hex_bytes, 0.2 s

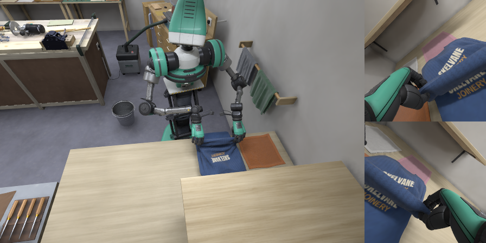R 135 983 652, 0 100 -8, 16 -8 -98, 3, tips 22 42 123, 23 62 126, 4 57 125, -12 52 122, -27 54 109. L 369 983 674, 1 100 -8, -16 8 98, 5, tips 13 -40 123, 21 -60 125, 4 -61 125, -13 -57 122, -28 -57 109. Base. Camera 1126, 2 77 64, 100 -2 0

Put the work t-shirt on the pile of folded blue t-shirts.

7F173187084C818805FFF80080080080080080080080080080080080080080080081D8998817A67F9805FFF800800800800800800800800800800800800800800800800800800
